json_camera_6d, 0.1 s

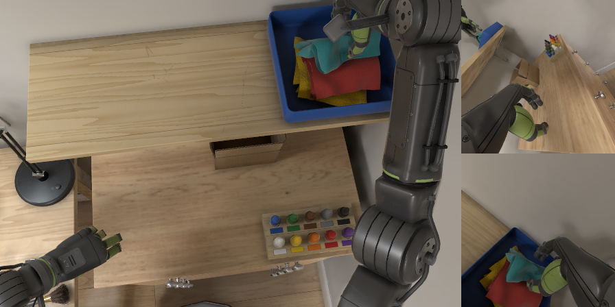R 193 -196 669, -1 29 96, -18 -94 28, 45, tips 15 17 125, 23 76 126, 6 77 125, -10 41 65, -22 39 60. L -275 206 863, 0 2 100, -89 45 -1, 35, tips 15 -22 125, 24 -72 125, 6 -72 125, -10 -40 66, -21 -39 59. Base. Camera 1044, 1 -32 -95
{"right": {"position": [0.193, -0.196, 0.669], "rotation": [-0.983, 0.172, -0.058, -0.182, -0.942, 0.282], "gripper": 0.045, "thumb": [0.015, 0.017, 0.125], "index": [0.023, 0.076, 0.126], "middle": [0.006, 0.077, 0.125], "ring": [-0.010, 0.041, 0.065], "little": [-0.022, 0.039, 0.060]}, "left": {"position": [-0.275, 0.206, 0.863], "rotation": [0.449, 0.893, -0.017, -0.893, 0.449, -0.006], "gripper": 0.035, "thumb": [0.015, -0.022, 0.125], "index": [0.024, -0.072, 0.125], "middle": [0.006, -0.072, 0.125], "ring": [-0.010, -0.040, 0.066], "little": [-0.021, -0.039, 0.059]}, "base": [0.000, 0.000, 0.000]}

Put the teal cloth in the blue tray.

{"right": {"position": [0.197, -0.197, 0.659], "rotation": [-0.983, 0.172, -0.057, -0.181, -0.957, 0.227], "gripper": 0.045, "thumb": [0.015, 0.017, 0.125], "index": [0.024, 0.076, 0.125], "middle": [0.006, 0.077, 0.125], "ring": [-0.010, 0.040, 0.066], "little": [-0.021, 0.039, 0.059]}, "left": {"position": [-0.274, 0.206, 0.863], "rotation": [0.450, 0.893, -0.017, -0.893, 0.450, -0.006], "gripper": 0.035, "thumb": [0.015, -0.022, 0.124], "index": [0.024, -0.071, 0.126], "middle": [0.007, -0.072, 0.125], "ring": [-0.010, -0.040, 0.066], "little": [-0.021, -0.039, 0.059]}, "base": [0.000, 0.000, 0.000]}
